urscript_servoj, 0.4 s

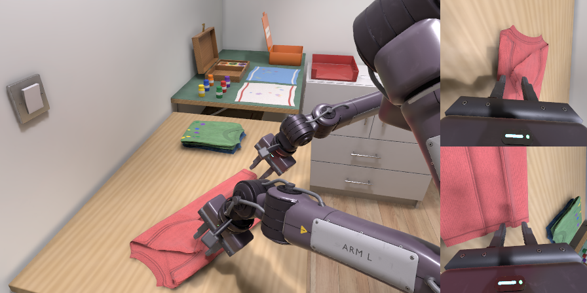R joints 26 21 -73 96 -4 -70 -14, 447 32 45, 53 8 -85, 85 3 53, 34. L joints -47 19 8 125 -4 -47 112, 336 337 55, 53 16 -83, 84 4 54, 34. Torso joints 830. Base. Camera -60 641 595, 64 -58 -51, -67 -74 -1
servoj([0.4546, 0.3690, -1.2810, 1.6799, -0.0698, -1.2184, -0.2371]) # right
rq_move(176) # right
servoj([-0.8208, 0.3296, 0.1445, 2.1733, -0.0631, -0.8248, 1.9465]) # left
rq_move(176) # left
set_torso([0.830])
set_base([0.000, 0.000, 0.0000])

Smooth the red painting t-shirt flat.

servoj([0.4367, 0.3916, -1.2631, 1.7661, -0.0827, -1.2784, -0.2371]) # right
rq_move(169) # right
servoj([-0.8765, 0.3324, 0.1848, 2.2534, -0.1084, -0.8494, 1.9823]) # left
rq_move(169) # left
